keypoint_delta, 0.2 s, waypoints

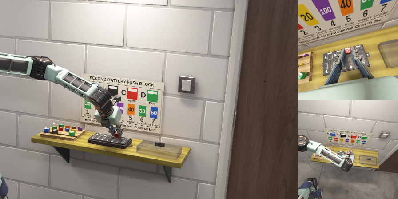R -115 563 1671, 21 72 66, 96 0 -29, 20. Base. Camera 1355, 1 23 97, 100 -6 0

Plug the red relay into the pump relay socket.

R501522504517505489479505500
